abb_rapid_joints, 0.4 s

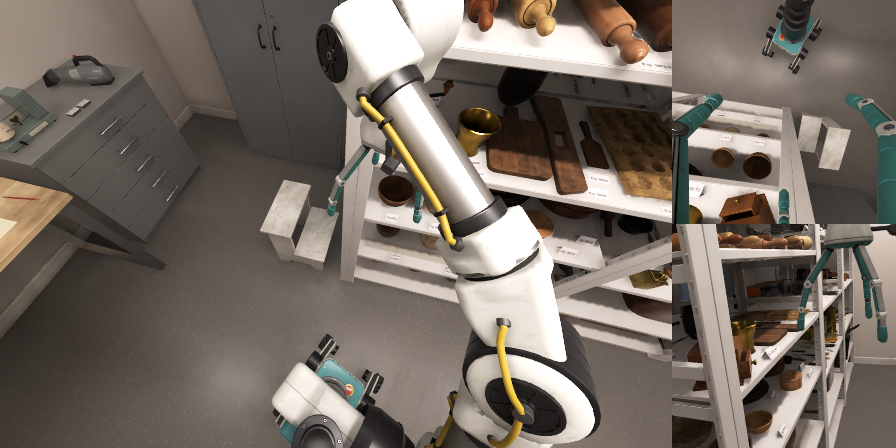R joints 157 -9 -93 51 148 -115 -19, 414 156 169, 0 0 -100, 0 100 0, 175, tips 0 -95 200, 82 47 200, -82 47 200. Torso joints 274. Base. Camera 119 38 578, 41 30 -86, 59 -81 0
MoveAbsJ [157.1,-8.7,-93.5,50.9,148.3,-114.8,-18.7], vmax, fine, tool0;
g_MoveTo 174.9;
Set_thumb [0.0,-95.0,199.6];
Set_index [82.0,47.3,199.7];
Set_middle [-82.0,47.3,199.7];
Set_torso [274.5];
Set_base [0.0,0.0,0.0];

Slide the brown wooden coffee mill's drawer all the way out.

MoveAbsJ [156.4,-4.6,-90.5,62.9,138.8,-109.4,-25.1], vmax, fine, tool0;
g_MoveTo 140.3;
Set_thumb [0.0,-74.9,199.8];
Set_index [64.7,37.9,199.9];
Set_middle [-64.6,37.9,199.9];
Set_base [0.0,0.2,0.0];
